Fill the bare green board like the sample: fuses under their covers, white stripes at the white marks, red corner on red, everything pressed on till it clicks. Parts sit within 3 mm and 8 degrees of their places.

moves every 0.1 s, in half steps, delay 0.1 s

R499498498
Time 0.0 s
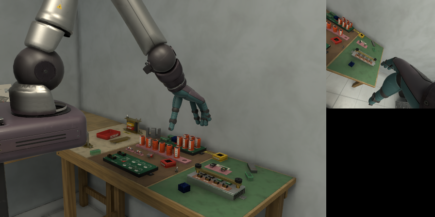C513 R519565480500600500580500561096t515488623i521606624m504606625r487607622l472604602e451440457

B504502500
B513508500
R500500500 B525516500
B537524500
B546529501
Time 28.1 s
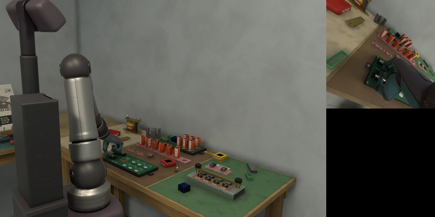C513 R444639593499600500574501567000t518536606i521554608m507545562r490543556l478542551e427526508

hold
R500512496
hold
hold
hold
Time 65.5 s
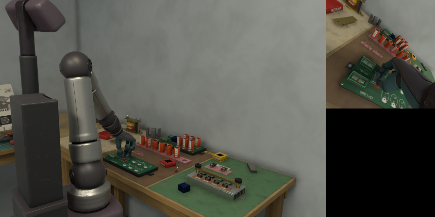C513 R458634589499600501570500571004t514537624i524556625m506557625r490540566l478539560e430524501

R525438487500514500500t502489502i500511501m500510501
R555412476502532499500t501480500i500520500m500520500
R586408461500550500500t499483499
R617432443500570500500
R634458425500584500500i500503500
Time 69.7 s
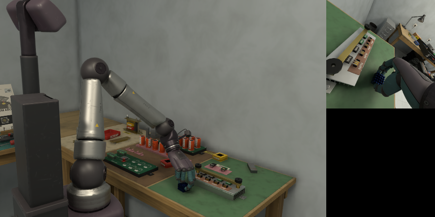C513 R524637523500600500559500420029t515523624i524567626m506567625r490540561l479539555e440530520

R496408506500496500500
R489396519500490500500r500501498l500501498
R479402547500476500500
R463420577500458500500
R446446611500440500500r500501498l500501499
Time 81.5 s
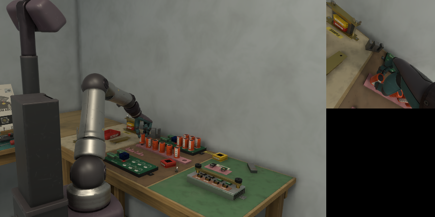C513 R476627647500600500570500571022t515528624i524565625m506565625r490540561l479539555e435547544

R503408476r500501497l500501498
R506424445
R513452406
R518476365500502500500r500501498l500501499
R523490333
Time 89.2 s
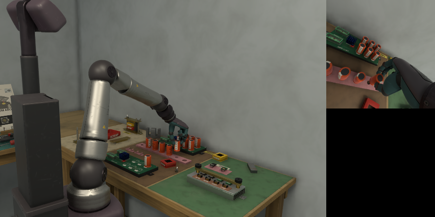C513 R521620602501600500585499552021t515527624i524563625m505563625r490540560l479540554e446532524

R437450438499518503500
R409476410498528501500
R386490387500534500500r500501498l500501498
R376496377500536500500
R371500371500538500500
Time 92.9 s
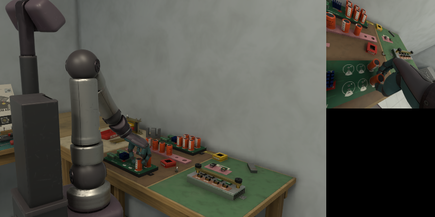C513 R477630561500600500599500511021t514526624i524562625m505562624r490543555l478542551e439522487

R499494498t500497500i500503500m500503500
R499482498t500496500i500505500m500505500
R502466504t500498500r500499502l500499501
R508446520t501495500i500507500m500508501r500498504l501498503
R518436545i500506500m501507501r500499503l500499502
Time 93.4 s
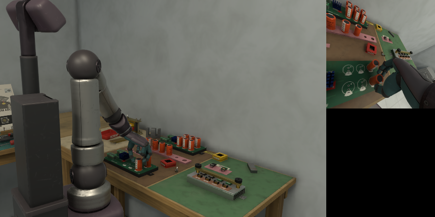C513 R477627561500600500599500511031t514522624i524568625m505567624r490543556l478542551e440522485

R535444586t501497500i500505500r500499506l501499505
R551460622i500503501r500500504e445514616
R562480652t500500501m500501501r500500502l500499502
R570490667r500500502l500500502
R571496670502502499500m500501500
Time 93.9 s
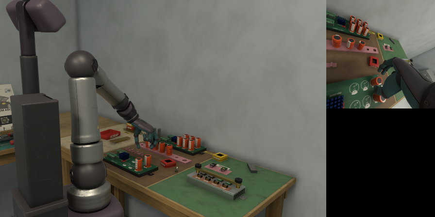C513 R483618576499600499599501511041t515518624i524575625m506574625r490541563l479540557e433524499

R571502670
R564512656r500500502l500500501
R555522634
R538528593r500499501
R524526555l501499501
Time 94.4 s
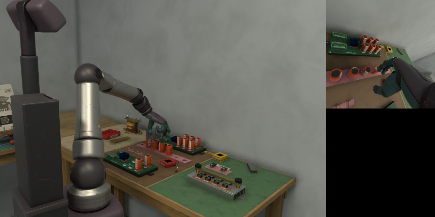C513 R497618610500600499599500510042t515518625i524575626m506575625r490541565l478540558e433538532

R510518524
hold
hold
hold
hold
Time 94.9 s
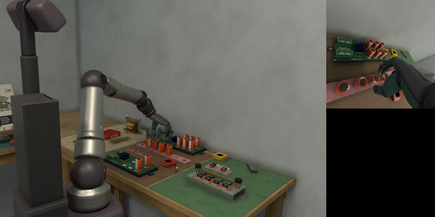C513 R501622620500600500599500510042t515518625i524575626m506575625r490540566l479539560e435543540

R504508495
R509518495
R511534495500498500500
R509542495t500506500i500494500m500496501
R504538495
R501528497t500506500i500493500m500495500
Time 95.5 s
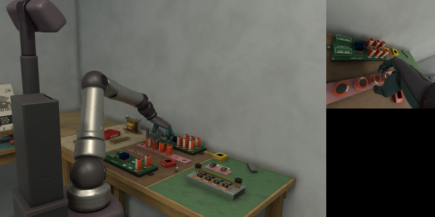C513 R503627620500600500599500511039t515520625i524574626m506574625r490540566l479539560e436544541

Rt500505500i500493500m500494500
Rt500505500i500493500m500494500
Rt500501500i500498500m500494500
Ri499499499m500494499
Rm500496499
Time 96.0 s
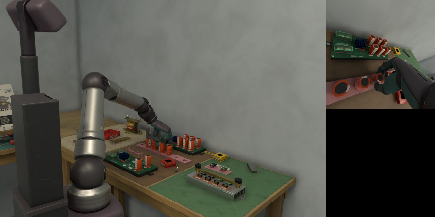C513 R503631620500600500599500511025t514526625i525566626m506565626r490540566l479539560e436545542

Rt501514497i499491498m500496498l500500499
Rt502523493i499488497m500493497r500500497l500500497
Rt502524493i498487497m500492497
R501492497m500491496r500500497l501500497
R501480497r500500497l501501497
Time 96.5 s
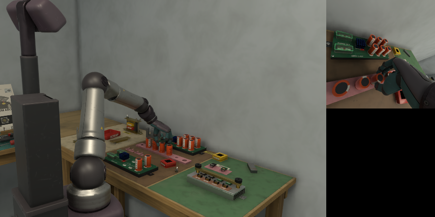C513 R503631620500600500599500511022t514527624i524565626m506563625r491540563l479539557e436545542

R501460497t503523493i498487496
R499434498r500500497l500500498
R497416495t503524492i498486495r499500497l500500498
R495408489502496499500t503525492m500490496l500500498
R484422468500486500500t503526491i497485495r500501498l500501498
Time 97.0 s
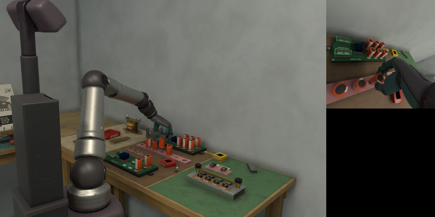C513 R503624620500600500599500511022t514527625i524564626m506563625r491540560l479540554e436542539

R469446439500472500500t504529490i497484495m499488495
R451472408500458500500t504530489l500501499
R438488383500446500500r499501499l500501499
R429496370500438500500i497483494
R426498365500434500500
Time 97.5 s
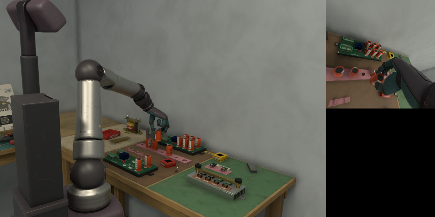C513 R498612610500600500596500527021t514528624i525564626m505563625r491541557l479541551e435530520

R428502368500436500500r500502499
R433504377500440500500
R445516402500452500500
R464534433500468500500
R479552464498482501500
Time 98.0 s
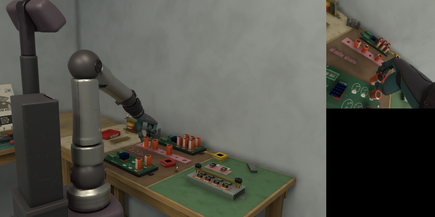C513 R483612584501600501575499566021t514528624i525564626m505563625r490543556l478541551e440522484

R492564484
R497562495
R501550497
R501532497
R501516497
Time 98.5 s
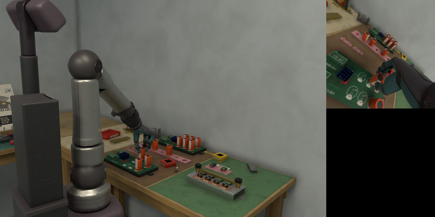C513 R479624578500600500567500574021t514528624i525564626m505563625r490543556l478541551e440522486

hold
hold
hold
R498500496503502501500t505530488i496482493m500487494
R497502495505506502500t505531488i496481493
R497504495
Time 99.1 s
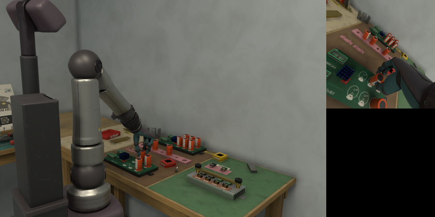C513 R479626578500600500567500574021t514528624i524564626m505563625r490543556l478541551e440522487

R500506496
R501508497
R502510499
R501512497
R501516497
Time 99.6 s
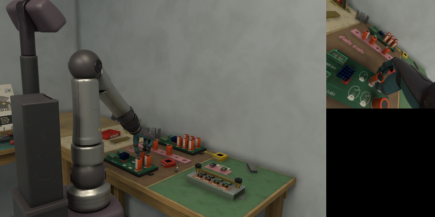C513 R479627577499600502569499572021t514528624i524565626m505563625r490543556l478541551e440522488

R501520497
R499522498
R501526497
R501528497
R500528496
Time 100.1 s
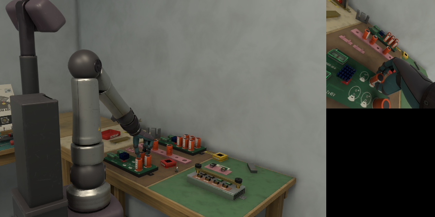C513 R479629578500600503569498573021t514528624i524564626m505563625r490543556l478541551e439522489

hold
hold
hold
R501512497t504525492i498487496m500490496
R501504497t501509498i499495499m500496499
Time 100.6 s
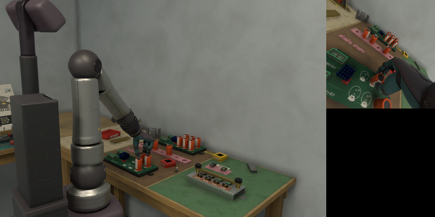C513 R479630577500600503569498572021t513528624i524564626m505563624r490543556l478541551e439522490

R499500498t500499500i500501500m500501500
R499494498t500497500i500503500m500503500
R499482498t500495500i500505500m500505500
R503464501500502500500t501499500i500502500m500502500r500499502l500499501
R516444514500512500500t501494500i500508500m500508501l501498502
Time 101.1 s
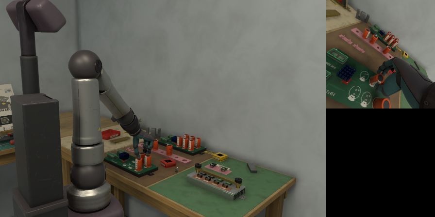C513 R479629577499600502569499572028t513524624i524567626m505566625r490543556l478541551e440522489

R535432534500528500500t502495500m501507501r500498506l500498505
R562442565500552500500r500499504
R586460593498572501500t501499500i500501500m501502500e471520636
R602482612497586499500r500500502l501500502
R608494620497590499500
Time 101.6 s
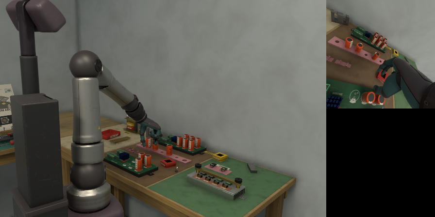C513 R490617589499600502588500548041t515519624i524575626m506574625r490541561l478539556e438523496

R604506615499588498500r500500502l501500502
R595516602500578500500r500500502l500500502
R567526574500556500500r500500502
R541528544500534500500r500500502l500500502
R518520518502516499500
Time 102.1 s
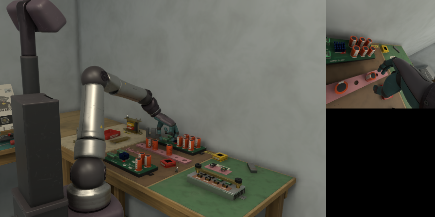C513 R508620609500600500600500498041t515519624i524575626m506574625r490541564l479539558e437539534

R507510505
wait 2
R499498498
hold
R501502497
R504510495500498500500
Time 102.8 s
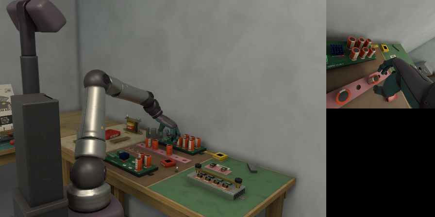C513 R510622612500600501600500491041t515519624i524575626m506574625r490541566l479539560e438542539

R509524495
R509538495
R504542495500498500500t500505500i500494500m500495500
R503534496
R501520497t500505500i500493500m500495500
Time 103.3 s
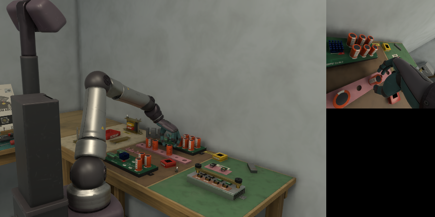C513 R512628611500600500600500492039t515520624i524573626m506573625r490541566l479539560e438544541

Rt500504500i500493500m500495500
Rt500504500i500493500m500495500
Rt500504500i500493500m500495500
Rt500499500i499499499m500495500
Rt501503500i499496499m500499500
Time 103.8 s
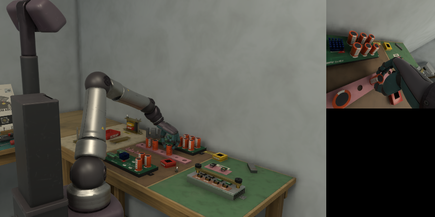C513 R512630611500600500600500492025t514524625i525564627m506565626r490541566l479539560e439545542

R499500498t502514497i499492498m500496498r500500499l500500499
Rt502525493i498487496m500492496r500500497l501500497
Rt503531489i497484494m499488494
Ri497484494r500500497l501501497
R498492496i497483494m500487494r500500497l501500497
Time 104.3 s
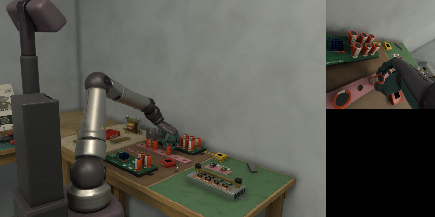C513 R512631611500600500600500492022t514527624i524563626m506563625r490541563l479539557e438545542

R498478496m500487495l500500498
R501454497t503522494i498486496m500491497r500500497l500500498
R501428497t503521494i498487496l500500498
R496412493500494500500r500501497l500501498
R486408485500484500500l500501498
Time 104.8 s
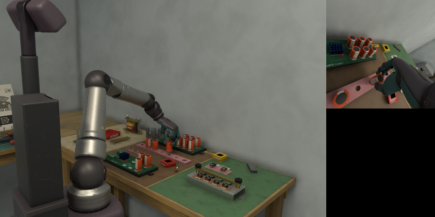C513 R512623611500600500600500492022t514526625i524563626m506563625r490541559l479539553e439543540

R465424462500458500500t503524492i497485495m500490496
R437452434498426501500t503527491i497484494m500488495r499501498l500501499
R413478410498398501500t504530489i497482493m500487494
R399492395501382502500r499501499l500501499
R396498394501378502500i497483494
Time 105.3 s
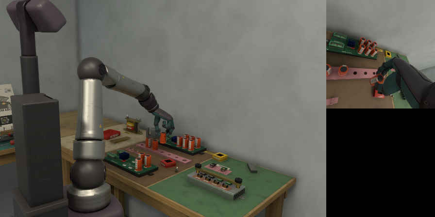C513 R501612601500600499594501535021t514527624i525562626m506563625r490542556l478541551e438530519

R406498404503390501500
R419498416502402499500
R429498426502414499500
R431498427500416500500
R431498427500416500500
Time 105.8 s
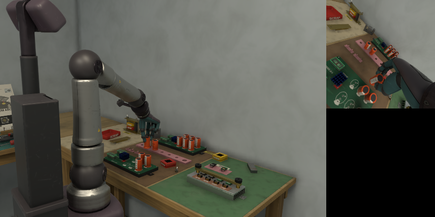C513 R483612582500600500545500589021t514527624i526562626m506563625r489542556l478542551e441522485

R431498427500416500500
R439510437501426502500
R452528450499442503500
R470550468499462503500
R485566483t504529490m499488495r500501500
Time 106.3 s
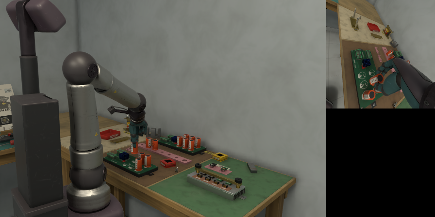C513 R471614569500600500495500600021t514527624i526562626m506563625r489542556l478542551e440523471

R495564494t503521494i496487496m500491497
R499552498
R501532497
Ri497486495
hold
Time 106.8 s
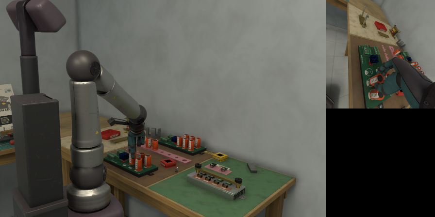C513 R470625568500600500490500599022t515526625i524563626m506563625r490543556l478542551e441522479

hold
R501502497500502500500
R501504497502504499500t504524492i498486495
R501508497
R499510498
R499510498500502500500
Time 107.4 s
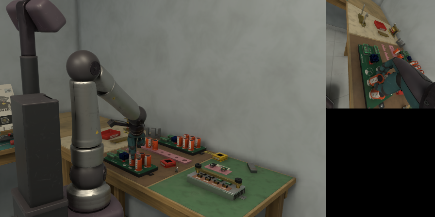C513 R470626568500600500491500600022t515526624i525563626m506563625r490543556l478542551e441522479

R499512498
R501512497
R501516497t503525492i496484495m499490496
R501520497t503528490i496483494m499488495
R498524496t504531489i496482493m499487494
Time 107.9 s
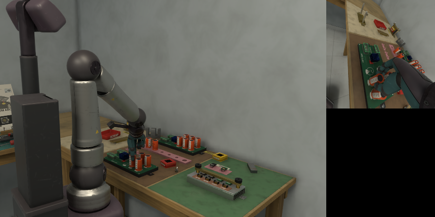C513 R470628568500600500492500600021t515526624i525563626m506563625r490543556l478542551e441522481

R498526496t505532488i497481493
R498528496t504532488m500486494
hold
hold
R498520496
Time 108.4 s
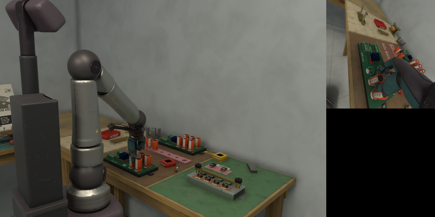C513 R470630568500600501492499600021t514526624i526562626m506562624r490543556l478542551e441522483

hold
hold
R498512496t503525492i496487495m500490496
R499504498t501509498i499496499m500497499
R499500498t500499500i500501500m500501500
R499494498t500497500i500503500m500503500
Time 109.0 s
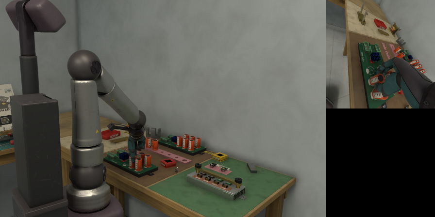C513 R470630568500600500492500600022t514525624i526562626m506562624r490543556l478542551e441522483

R499482498t500496500i500505500m500505500
R502466504t500499500i500505500m500503501r500499502l500499501
R506444524t501493500i499510500m500509501r500498503l500499504
R512434554500502500500t501496500r500499503l500499503
R522442601500506500500r500499506l501499506
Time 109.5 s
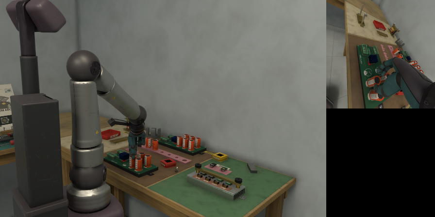C513 R470624570500600500492500600037t515519624i525572626m506571625r490542558l478540553e441522480

R530462642500508500500i499501500r500499505
R537482674500510500500t500501500r500499505l501499504
R539494691500510500500
R539498696502512499500r500500502
R540502693502512499500l500500501
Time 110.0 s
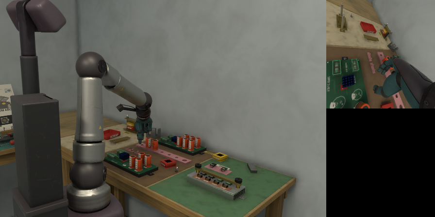C513 R477617602500600499498501600041t515519624i524575626m506574625r490540565l479539559e441524503

R537508677502510499500
R533518652503510501500e510574634
R522526608
R513528565
R508520529
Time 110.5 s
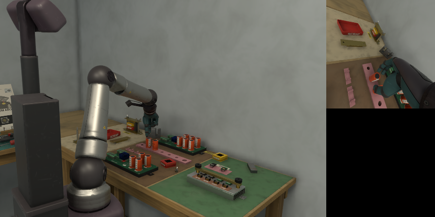C513 R483621634500600499505501600041t515519624i524574626m506574625r490541566l478539560e443538534

hold
hold
hold
hold
R503506501502502499500
R506516504
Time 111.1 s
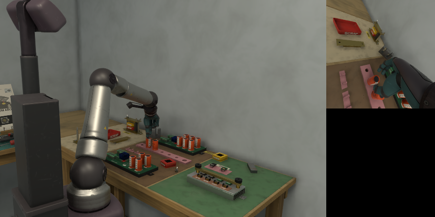C513 R484623637500600500505500600041t515519624i524574626m506574625r490541566l478539560e444541537

R506532504
R505542502500502500500t500505500i500494500m500495500
R500538500
R499526498i500493500m500495500
R499512498t500504500i500493500m500495500
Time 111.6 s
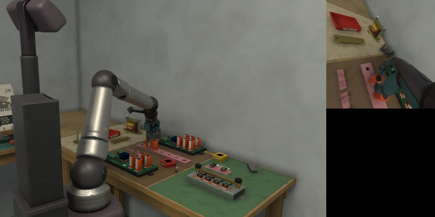C513 R485630638500600500507500600032t515523624i524569626m506570625r490541566l478539560e445543540

R501506497t500504500i500493500m500495500
Rt500504500m500495500
Rt500499500i499499499m500495500
Rm500495500
Rt500508499i499493499m500498499l501500499
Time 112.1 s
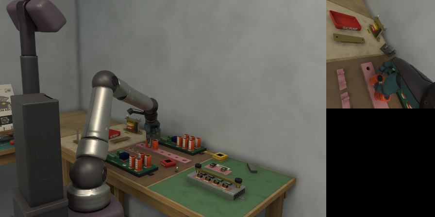C513 R485631638500600500507500600025t515524625i524565626m506564626r490541566l478539560e446543540

Rt501520495i499489497m500495497r500500497l501500497
Rt502524493i499488497m500494496
R499492498m500492496r500500497l501500497
R499480498t503523493i498487496r500500497l501501497
R499456498m499490496
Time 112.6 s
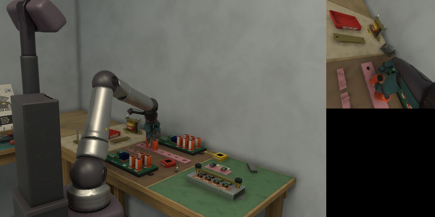C513 R485631638500600500507500600022t514526624i525563626m506563625r490540563l479539556e446543540

R499430498t503523493r500500497l500500498
R498412492502504499500i497486495r500501497l500500498
R496408484500510500500t504524492l500500498
R490424458500526500500t504525492i496485495r500501497l500501498e449468457
R481448424500548500500t505528490i496484494m500489495
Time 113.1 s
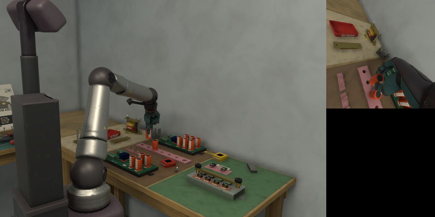C513 R485616637500600500510499600021t514526624i525563626m505562625r490541558l479540553e443540536

R472474388500570500500t505529490i496483494r500501498l500501499
R467488371500584500500l500501499e402456400
R467496362500590500500r500501499e411464397
R467498362500590500500e425472397
R468500359499590498500e436478402
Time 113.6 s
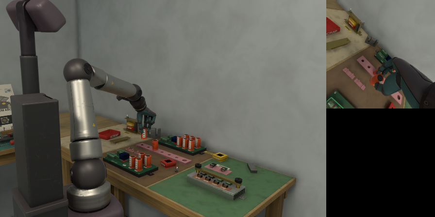C513 R480612617500600500552500585021t514527624i525563626m505562624r490542556l478541551e426531519

R469500361499590498500e454482407
R470502363499590498500e476482413
R477514388499574498500e493488438
R486534420499552498500e499494471
R493554456499530498500e502502504
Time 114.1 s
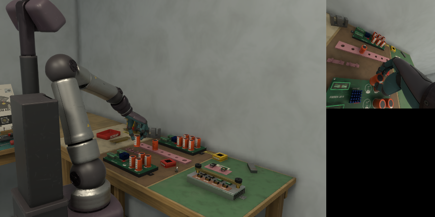C513 R473613588500600501593500536021t514527624i525563626m505562624r490542556l478542551e418527500

R498566479t505528490r499501500e504504525
R500562491t505521494i497486496m501493498e505506531
R500548496e503504528
R499530498e502504517
R499514498t503521494i497485495m500492497
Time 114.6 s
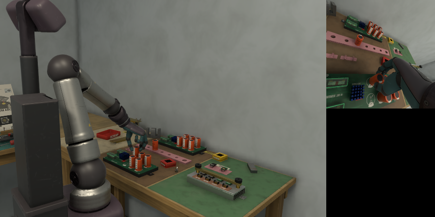C513 R473624584501600500596499527022t516526624i525564627m506563625r490543556l478542551e418527503

hold
hold
hold
R501500497498504501500t502523493
R502502499499508503500t502525492i497484494m500491496
R502506499
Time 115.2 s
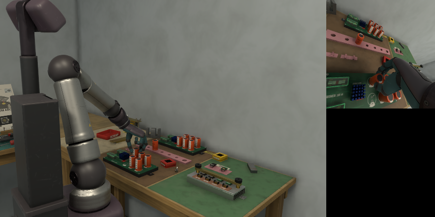C513 R472626584500600500597500526022t516526624i524563626m506562625r490543556l478542551e419527504

R502506499t503525492
R499508498500502500500m499491496
R499510498
R499512498
R501516497t504527491m500491496
